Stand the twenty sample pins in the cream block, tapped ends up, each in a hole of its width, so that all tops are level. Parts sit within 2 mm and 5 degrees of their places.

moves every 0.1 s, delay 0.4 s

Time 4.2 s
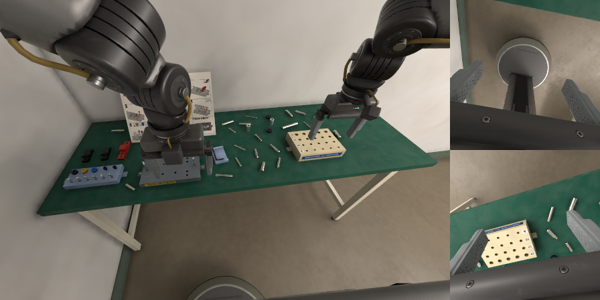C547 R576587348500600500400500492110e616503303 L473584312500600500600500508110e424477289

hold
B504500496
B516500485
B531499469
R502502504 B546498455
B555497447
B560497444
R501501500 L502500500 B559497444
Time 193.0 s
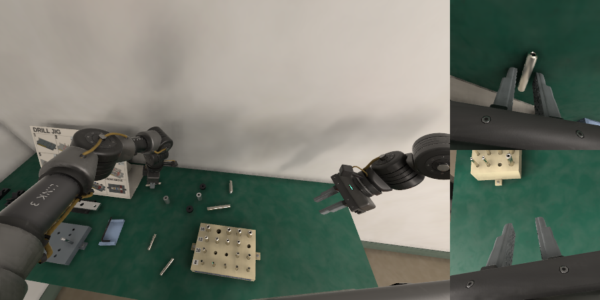C547 R572630313443582495492500600030e651550273 L409679363466594494519500402024e417577321

hold
L500489501500504500500e494486503
L500480503500509499500
L500476507500520498500
L502482509499531497500e471481497
L502489511500539498500e469492495
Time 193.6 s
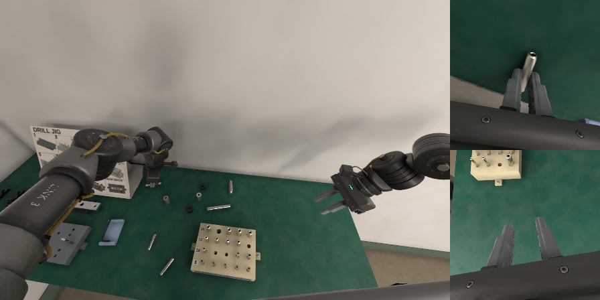C547 R572630313443582495492500600030e651550273 L409679363466594494519500402011e418577321

L502498511500539500500e473498492
L501508511501537501500
L502515510501532502500
L502518507501521502500e496512496
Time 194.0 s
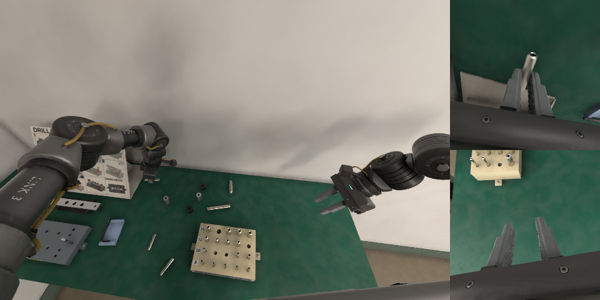C547 R572630313443582495492500600030e651550273 L410672365468595502494500400011e410568322

L501517503e499517496
L500512501501502500500e498514496
L499507500
L500503500
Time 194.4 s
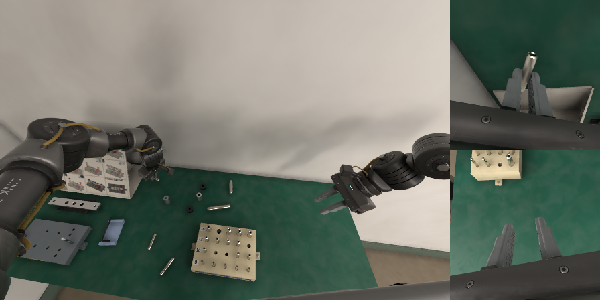C547 R572630313443582495492500600030e651550273 L410674370472594518446500416011e403569319

hold
hold
L500500500500500500510
L500500500500500500507
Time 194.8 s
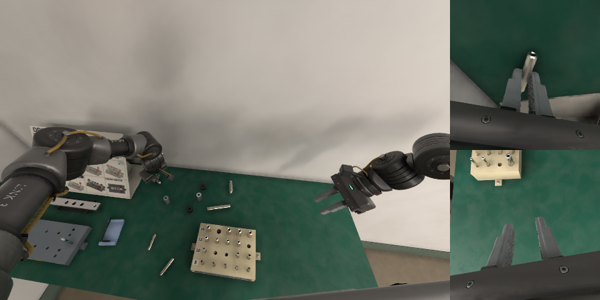C547 R572630313443582495492500600030e651550273 L411678370473594521439500420011e402574318

hold
hold
L500498499
L501488498
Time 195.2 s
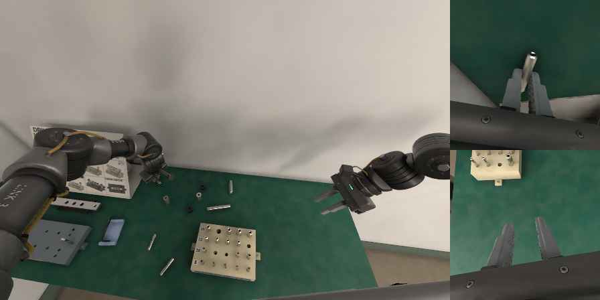C547 R572630313443582495492500600030e651550273 L411679371473594521439500420013e402574318

L503478497
L507471495502500503500
L510473492505500507500
L516480487511500515500
